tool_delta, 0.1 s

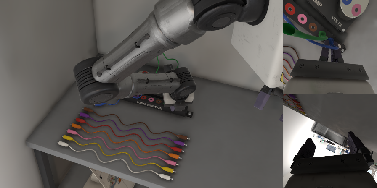R 398 844 864, -48 71 -52, 85 53 -6, 94. L 114 942 1002, -5 92 39, 99 -1 14, 11. Base. Camera 1827, 0 66 75, 100 0 0

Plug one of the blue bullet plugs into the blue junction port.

R499500500 L499500501501497501515 B500500500
